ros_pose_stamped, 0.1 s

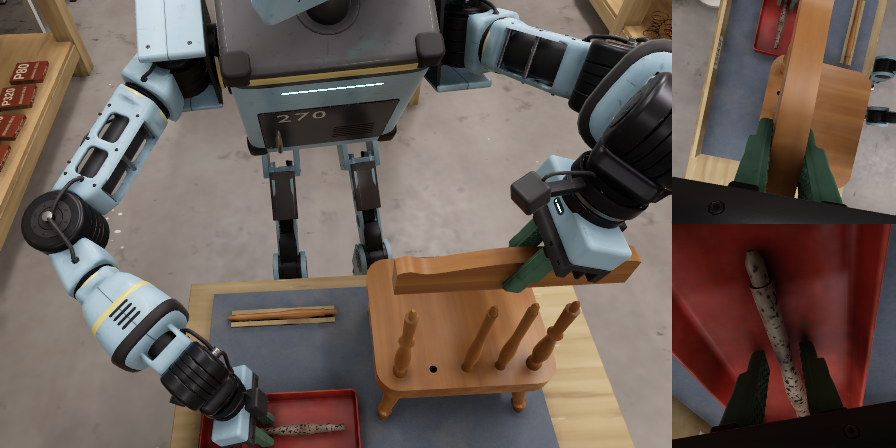R 602 -180 32, 14 35 -93, -99 10 -11, 27. L 602 135 444, -3 -34 -94, -100 9 0, 20. Base. Camera 872 -94 921, -60 8 -79, 15 99 -1
right_pose: {position: {x: 0.6017, y: -0.1804, z: 0.0318}, orientation: {x: -0.666, y: 0.721, z: 0.083, w: 0.171}}
right_gripper: {position: 0.0268}
left_pose: {position: {x: 0.6018, y: 0.1349, z: 0.4435}, orientation: {x: 0.662, y: -0.728, z: 0.118, w: 0.130}}
left_gripper: {position: 0.0198}
base: {forward: 0.0000, left: 0.0000, turn_left: 0.000}

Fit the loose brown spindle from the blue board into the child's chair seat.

right_pose: {position: {x: 0.6019, y: -0.1795, z: 0.0488}, orientation: {x: -0.666, y: 0.721, z: 0.083, w: 0.171}}
left_pose: {position: {x: 0.6017, y: 0.1349, z: 0.4440}, orientation: {x: 0.662, y: -0.729, z: 0.118, w: 0.130}}
left_gripper: {position: 0.0003}
base: {forward: 0.0000, left: -0.0002, turn_left: 0.000}
